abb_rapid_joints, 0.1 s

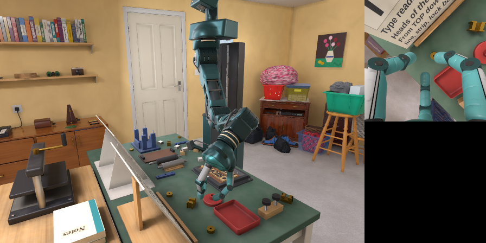R joints -45 39 70 -48 -79 -135, 557 296 149, 23 -22 -95, -96 11 -26, 36, tips 0 -26 152, 23 13 152, -23 13 152. Torso joints 742. Base. Camera 1060 601 526, -76 -59 -26, -61 79 -3
MoveAbsJ [-44.8,39.4,70.1,-47.8,-79.3,-135.2], vmax, fine, tool0;
g_MoveTo 36.4;
Set_thumb [0.0,-26.5,152.4];
Set_index [22.8,13.1,152.2];
Set_middle [-23.1,13.3,152.2];
Set_torso [741.9];
Set_base [0.0,0.0,0.0];

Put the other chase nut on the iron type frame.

MoveAbsJ [-44.4,39.5,69.2,-46.9,-79.0,-134.5], vmax, fine, tool0;
Set_thumb [0.0,-26.0,152.0];
Set_index [23.1,13.2,152.3];
Set_middle [-22.7,13.7,152.3];
